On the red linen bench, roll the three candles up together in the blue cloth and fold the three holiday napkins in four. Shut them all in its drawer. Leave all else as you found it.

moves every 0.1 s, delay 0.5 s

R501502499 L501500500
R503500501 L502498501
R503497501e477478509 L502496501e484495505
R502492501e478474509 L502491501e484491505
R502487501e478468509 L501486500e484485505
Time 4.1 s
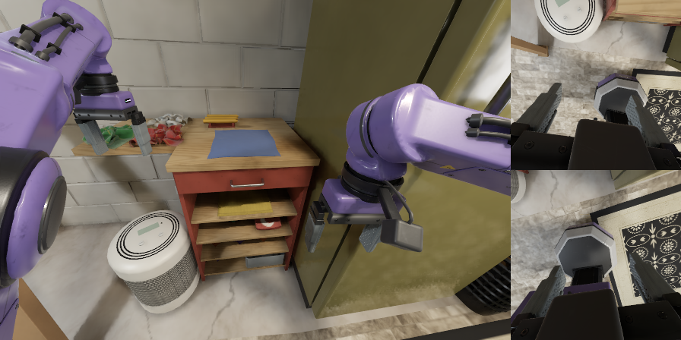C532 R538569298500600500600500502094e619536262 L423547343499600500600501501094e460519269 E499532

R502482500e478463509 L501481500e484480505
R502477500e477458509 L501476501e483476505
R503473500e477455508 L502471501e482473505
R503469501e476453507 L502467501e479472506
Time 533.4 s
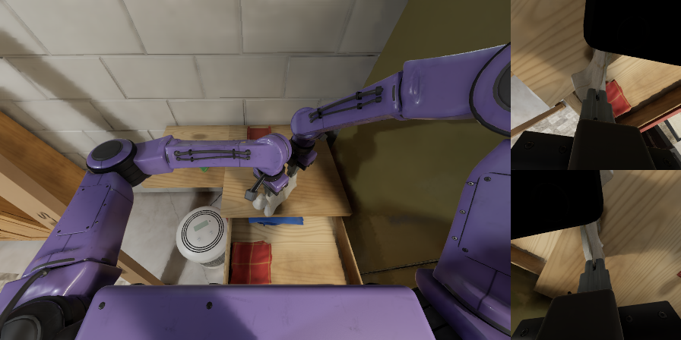C554 R531627339496600497432500573002e562516285 L511627319506600506568500427003e424575310 E500554

R500497500500500500510 L500498499
R500494500500500500518 L500496500
R500491500 L500493500
R500490499500500499510 L500492500
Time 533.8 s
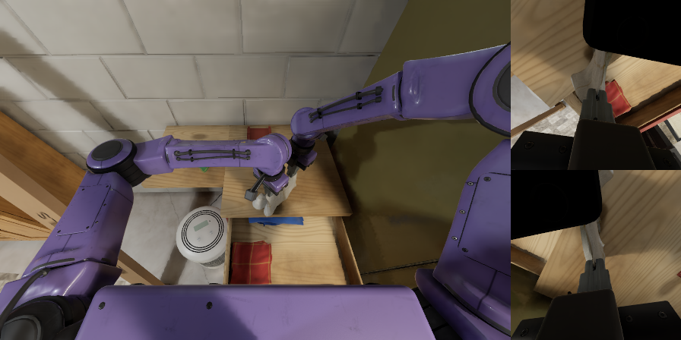C554 R531627339496600497432500573002e562516285 L511627319506600506568500427003e424575309 E500554

R500491500 L501490500
R500491500 L500489501500500499500
R500493501499501500500 L499487502
R500495501499502501500 L497486503501501499500e496497500
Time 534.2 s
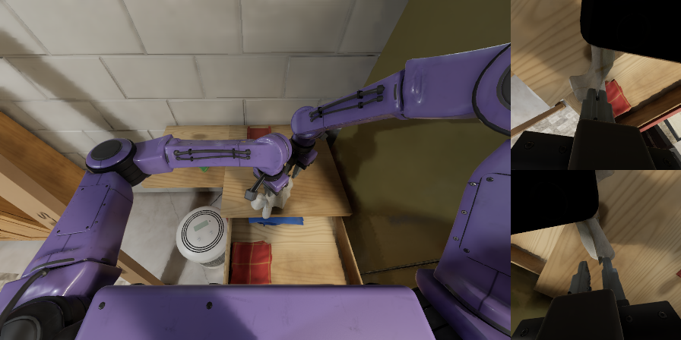C554 R531626339496600497432500573020e563516284 L511627319506600506568500427003e424574309 E500554

R500496502499503501500 L494484504501503499500
R500496503499503501504 L491483506502504499500
R500497504499504501500 L487480509503506500500
R500497504499505501500 L484478510503507500500
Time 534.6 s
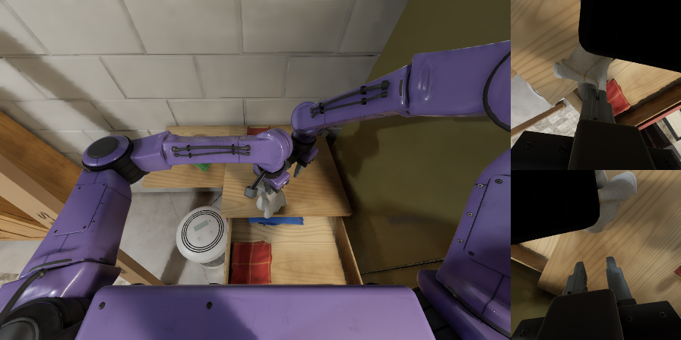C554 R531623339497600497432500573030e563515283 L511623320506600506568500427003e424572310 E500554

R500497505499507502500 L482477511504508499500
R501497505499507502503 L481477513504509499500e479496494
R501497506498507502500 L479477514504509499500e481498494
R501498505498507502500 L478477515504510499500e480499493
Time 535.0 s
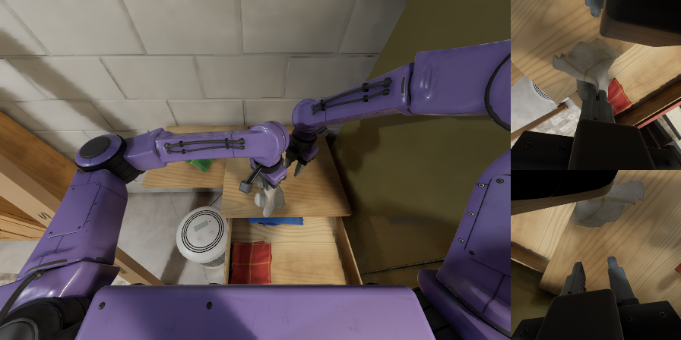C554 R531622339495600495434500575034e563515283 L509618321508599508566501425003e422571309 E500554

R500499505498507502500 L478478515505510499500e479498492
R500499505499507502503 L478479515505510499500e480501492
R500498505499506502500 L479480515504509499500e481500492
R501499504499506502500 L480481515504509499500e482500492
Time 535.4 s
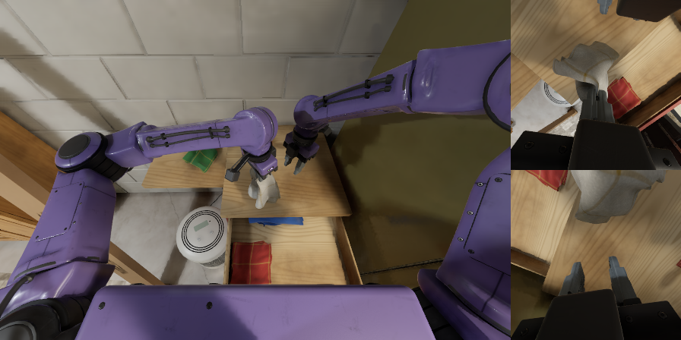C554 R531621341493600494441500581037e564516284 L502610326510599512557504418003e414568307 E500554

R500500503499505502500 L481483515503509498500e483502492
R500500503499505502500 L481485516503509498500e483506492
R499500503499505502500 L480486518503509497500
R499500503499505502503 L479486519504510497500
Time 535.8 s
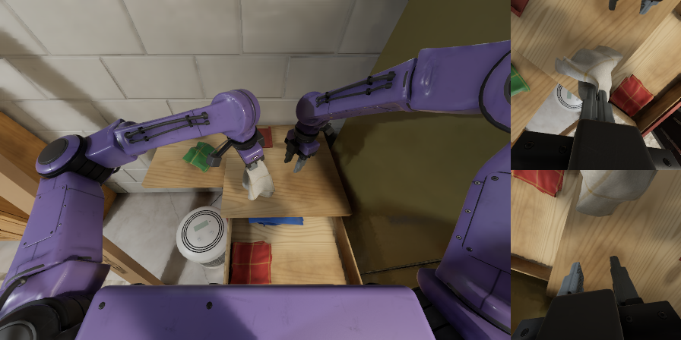C554 R532620343490599493447500585040e565516284 L495603330513598515548507413003e409568305 E500554

R499501503499505503500 L478486520504510497500
R499501503499505503500 L477486521503511496500
R499501503499505502500 L477486523503511496500
R499501503499505502500 L477487524503511495500e490510493
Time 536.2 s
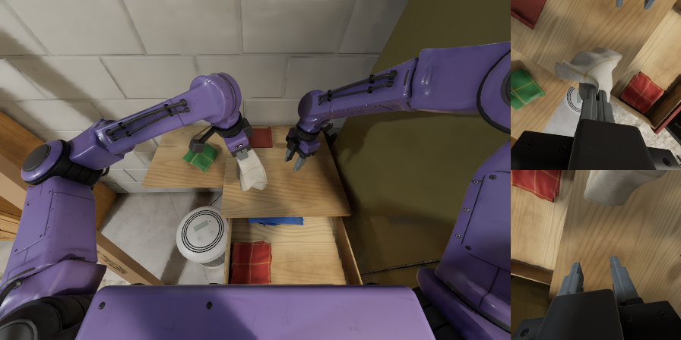C554 R532621344487599493453500588040e565517285 L488597336518597517538509408003e402569302 E500554

R499501503499504502500 L477487524503510495500e493511495
R499501503499504502503 L478489523503510495500
R499501503499504502500 L479489522503510496500
R499501502499505502500 L480489522503510496500
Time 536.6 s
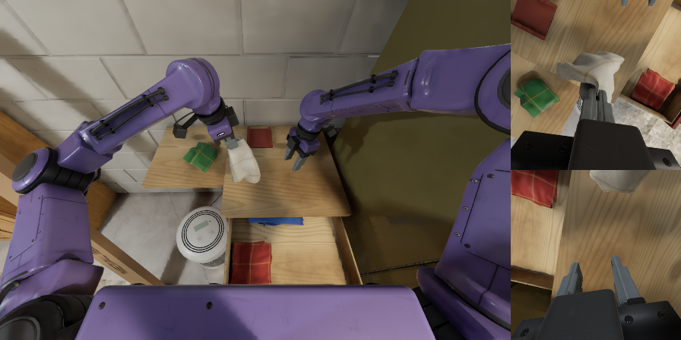C554 R531621345484598492458500591043e566518286 L481593342524595518528511405003e398571300 E500554

R499501502499504502500 L481490520503509496500
R499501502500504502500 L482491519503508496500
R498501502500503502500 L484492517502507496500
R498501501500503502504 L486492515502507496500
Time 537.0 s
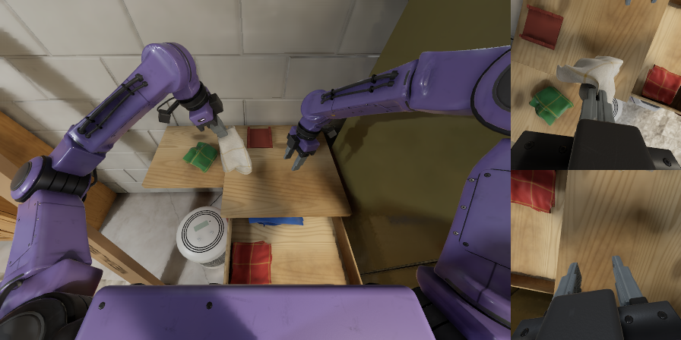C554 R531621346482598492462500593046e567519287 L474589350531593518517513402003e395574297 E500554

R499500501 L489494512502506497500e498496499
R500500501499502501500 L492495510502504498500e498494499
L495497506501502499500
hold
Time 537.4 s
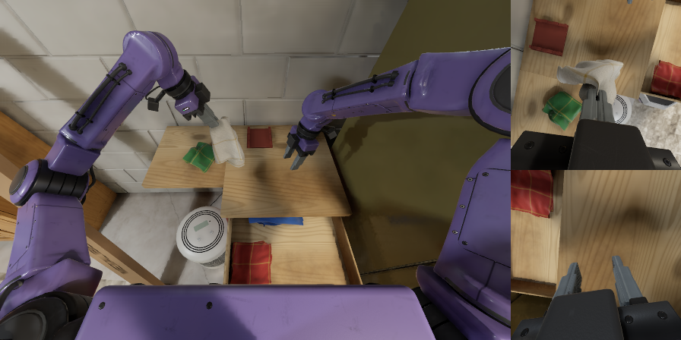C554 R530622347479597492467500594046e568519288 L467585357538591517507516401003e394576296 E500554

hold
hold
hold
hold
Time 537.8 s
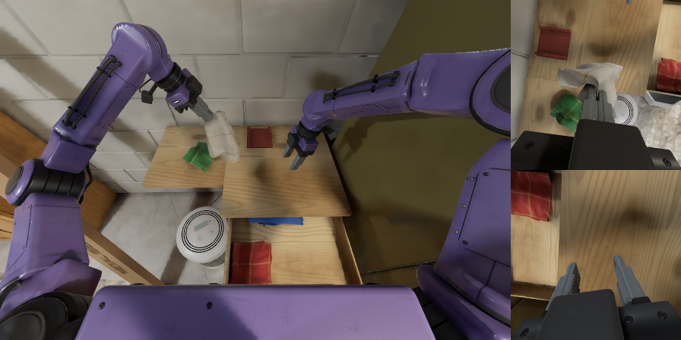C554 R530622347477597492469500595050e568520288 L463583362542589516501517402003e393575296 E500554

hold
hold
hold
R499500500500500501500
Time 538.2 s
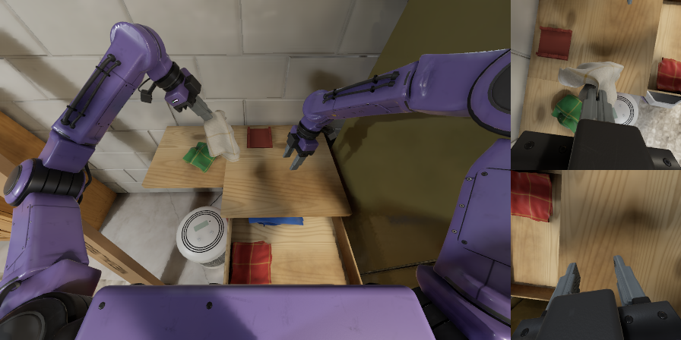C554 R530622347477597492470501595050e568520288 L463583362542589516501517402003e393574296 E500554

R495502499498501503500e499503502
R490505498495502508500e499507507
R483509497492504514500e500512512
R477510499490505520500e503518516
R472510502489507525500e505523519
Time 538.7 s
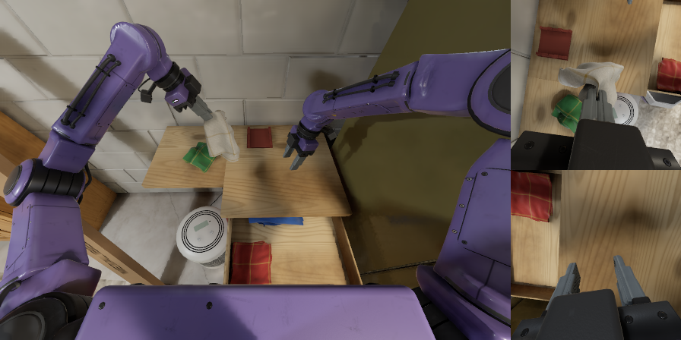C554 R530622347477597492470501595050e568520288 L463583362542589516501518402003e393574296 E500554

R469507507489508529500e506527521
R469505514491510532500e506530522
R472502521494512533500e506532521
R476500527498513533500e507533519
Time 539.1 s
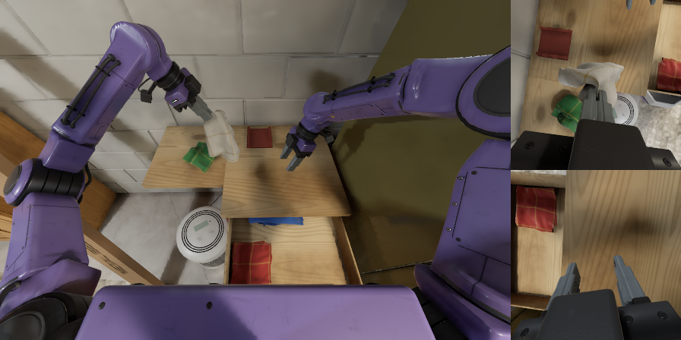C554 R525624347464592486473504596050e568523292 L463583362542589516501518402003e393574296 E500554

R483499531500514530500e507531516
R489498531502514526500e506528513
R495498528503513521500e505523510
R498499521503510515500e504517507
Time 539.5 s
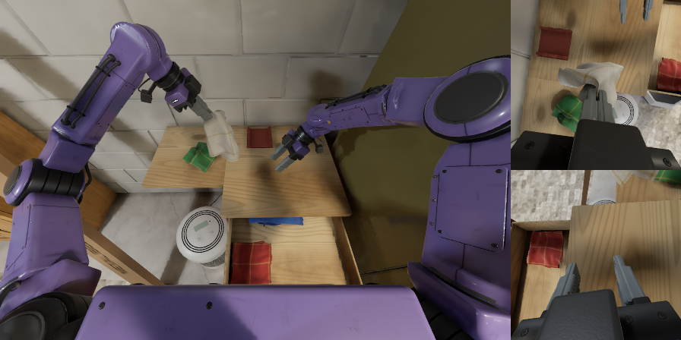C554 R516626349437575481479507598050e570530297 L463583362542589516501518402003e393574296 E500554

R500499513503506509500e503510504
hold
hold
R500500500
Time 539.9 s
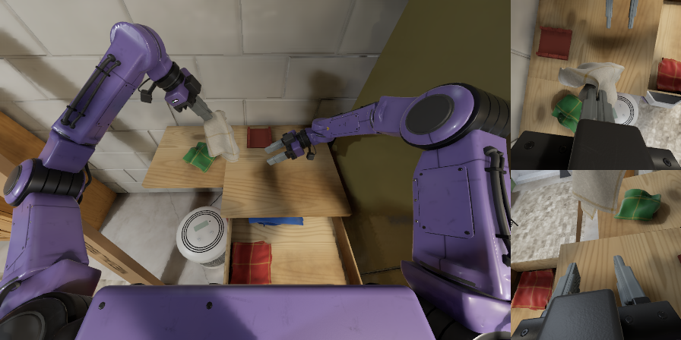C554 R510626360412548494494503600050e572542303 L463583362542589516501518402003e393574296 E500554

hold
hold
L500499500500501500500
L500499499500504500500
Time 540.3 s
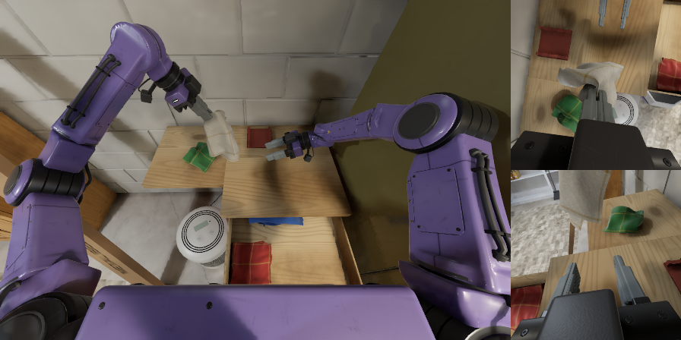C554 R510626364409541499499500600050e572545304 L463583362542589516501518402003e393574296 E500554

L500499498501507501500
L500499498501510501500
L501499497501512502500
L501499497501515502500
L501500496502517502500
L500499496502518502500e507501505
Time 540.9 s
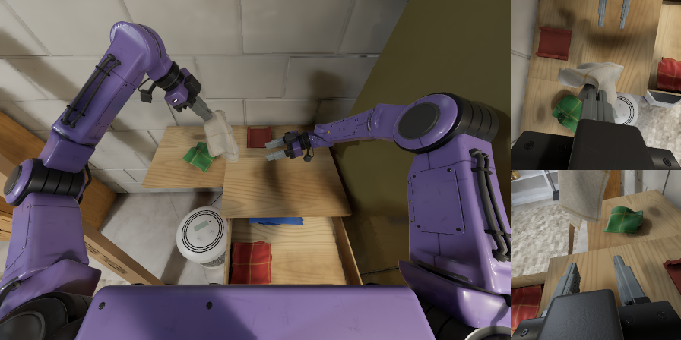C554 R510626364409541500499500600050e572545304 L463583362542589516499517402003e393574296 E500554

L500499496502519502500
L500499496502520502500
L501499495502522503500e505492504
Re499500500 L501499495502523503500e505490504
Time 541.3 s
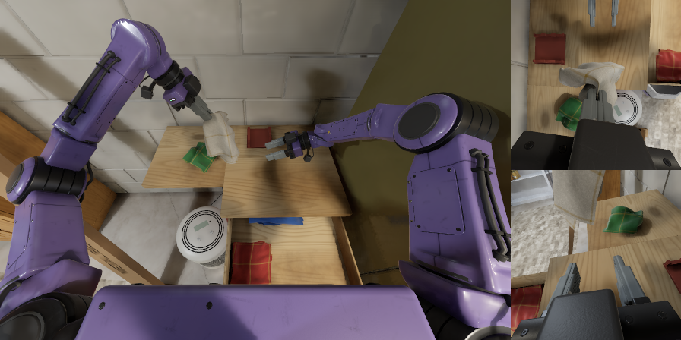C554 R510626364409541500499500600050e572545304 L463583361543590511486518403003e394574297 E500554

L501499494502523503500
L500499494502523503500
L500499495502524503500
L500499495502524503500
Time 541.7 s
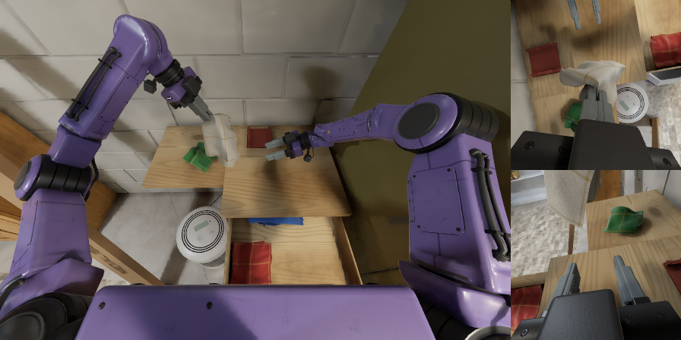C554 R510626364409541500499500600050e572545305 L463583360542591504465520409003e397574298 E500554

L501499495502523503500e508489504
L500499495502522502500e506488503
L500499495502522502500e506489502
L500499495502521502500e506489502
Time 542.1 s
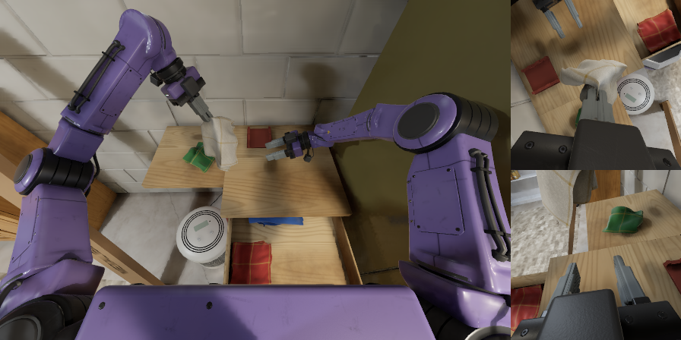C554 R510626364409541500499500600050e572545305 L463582358538592494438521424003e399570300 E500554

L500499495502520503500e506489502
L500498496502518502500e505488502
L500499496502517502500e504488501
L500499497502515502500e503487499
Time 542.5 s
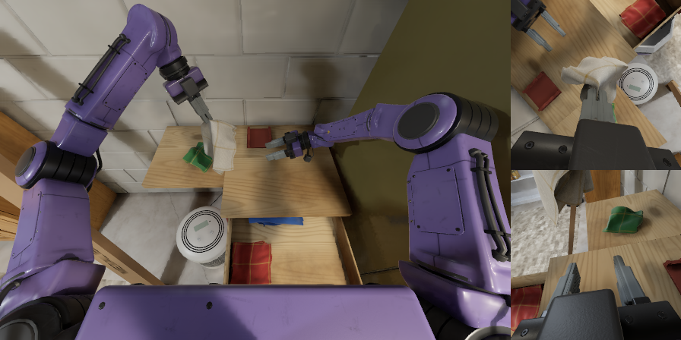C554 R510626364409541500499500600050e572545304 L463582356534593487421520442003e401567301 E500554

L500499497502513502500
L500499498501511501500
L501500498501509501500
L500500499
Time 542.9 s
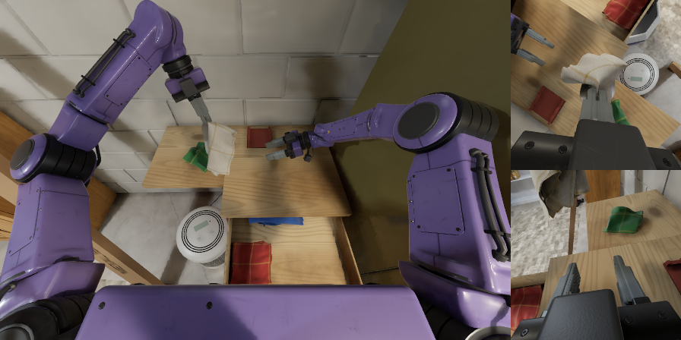C554 R510626364409541500499500600050e572545305 L463582355527595482408519465003e404563302 E500554

L500500499
L500500499500501500500
hold
hold
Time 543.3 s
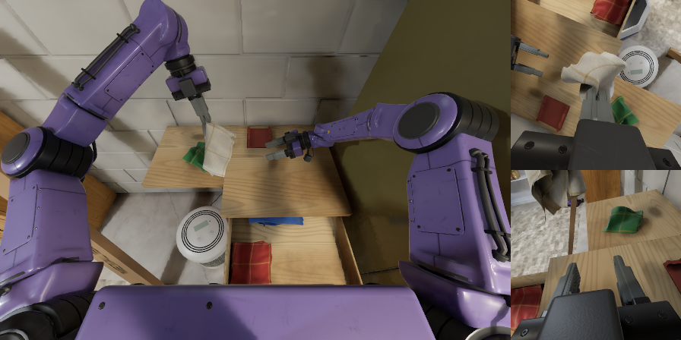C554 R510625364409541500499500600050e572545304 L463581354522595480404518480003e405560302 E500554

hold
hold
hold
hold
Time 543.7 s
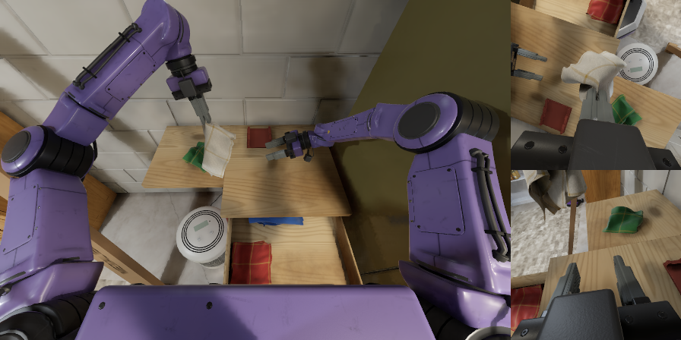C554 R510625364409541500499500600050e572545304 L463581354521596479403518483003e405560302 E500554

R495499495500500502506
R490499490500501503512
R484499484500501505500 L500499500
R480498480500500506507
R477498476500500507500
R475498474499500507506
R474498473499500507500
R474498473500500507506e500500500
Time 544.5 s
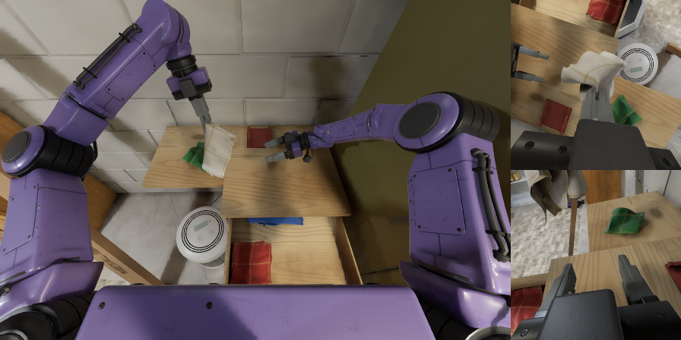C554 R508625362408539500500500600062e572545304 L463582354521596479403518483003e405560302 E500554

R475498474500500507500e499501501
R477499476500500507507
R481499480500500506500
R486499485500500505500
